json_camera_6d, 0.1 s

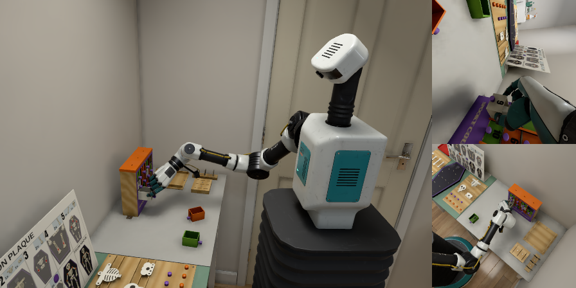R -277 201 1336, -76 57 31, -10 38 -92, 24, tips 16 20 124, 15 74 125, 7 45 63, -10 43 56, -22 42 51. Base. Camera 831, 5 -92 -39
{"arm": {"position": [-0.277, 0.201, 1.336], "rotation": [0.643, 0.729, 0.233, -0.096, 0.379, -0.921], "gripper": 0.024, "thumb": [0.016, 0.020, 0.124], "index": [0.015, 0.074, 0.125], "middle": [0.007, 0.045, 0.063], "ring": [-0.010, 0.043, 0.056], "little": [-0.022, 0.042, 0.051]}, "base": [0.000, 0.000, 0.000]}

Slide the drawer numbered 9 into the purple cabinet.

{"arm": {"position": [-0.282, 0.201, 1.335], "rotation": [0.643, 0.734, 0.221, -0.113, 0.376, -0.920], "gripper": 0.009, "thumb": [0.017, 0.035, 0.121], "index": [0.017, 0.059, 0.122], "middle": [0.007, 0.045, 0.063], "ring": [-0.010, 0.043, 0.056], "little": [-0.021, 0.041, 0.052]}, "base": [0.000, 0.000, 0.000]}
